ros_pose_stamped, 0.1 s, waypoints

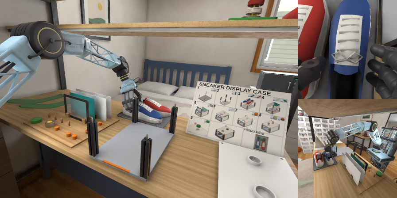R 905 145 78, 17 -44 -88, -96 -28 -4, 77, tips 0 -51 176, 30 49 178, 0 49 178, -30 49 178. Base. Camera 259 -483 421, 73 61 -31, 65 -76 6
pose: {position: {x: 0.9049, y: 0.1451, z: 0.0777}, orientation: {x: 0.774, y: -0.585, z: 0.206, w: 0.127}}
gripper: {position: 0.0771}
thumb: {thumb_x: 0.0000, thumb_y: -0.0515, thumb_z: 0.1756}
index: {index_x: 0.0303, index_y: 0.0494, index_z: 0.1781}
middle: {middle_x: 0.0000, middle_y: 0.0489, middle_z: 0.1779}
ring: {ring_x: -0.0303, ring_y: 0.0490, ring_z: 0.1777}
base: {forward: 0.0000, left: 0.0000, turn_left: 0.000}

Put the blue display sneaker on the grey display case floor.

pose: {position: {x: 0.9049, y: 0.1451, z: 0.0779}, orientation: {x: 0.773, y: -0.586, z: 0.205, w: 0.128}}
gripper: {position: 0.0668}
thumb: {thumb_x: 0.0000, thumb_y: -0.0465, thumb_z: 0.1756}
index: {index_x: 0.0303, index_y: 0.0444, index_z: 0.1781}
middle: {middle_x: 0.0000, middle_y: 0.0439, middle_z: 0.1779}
ring: {ring_x: -0.0303, ring_y: 0.0440, ring_z: 0.1777}
